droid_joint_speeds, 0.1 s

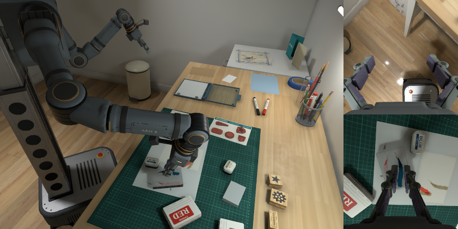R joints -1 69 64 82 -99 -171, 329 -585 48, -21 30 -93, 57 81 13, 13. L joints 13 1 117 1 -99 0, 548 217 130, 50 0 -87, 0 -100 0, 106. Torso joints 657. Camera 131 -1028 646, 34 72 -61, 91 -42 1

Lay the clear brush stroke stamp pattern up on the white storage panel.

[-0.29, 0.29, 0.35, 0.23, 0.09, 0.09, 0.90, 0.00, -0.01, 0.00, -0.01, 0.00, 0.00, 0.00, 0.001]
